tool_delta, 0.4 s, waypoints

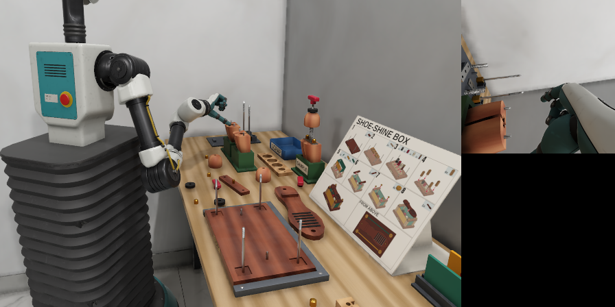R -19 346 1497, 77 49 40, -14 -49 86, 72, tips 15 -12 123, 15 105 124, 6 43 78, -10 40 66, -21 39 60. Base. Camera 536, 0 33 94, 100 1 0

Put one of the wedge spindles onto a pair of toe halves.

R500500500501500500491t500507501i500488499m500500496r500502498l499500499 B500500500
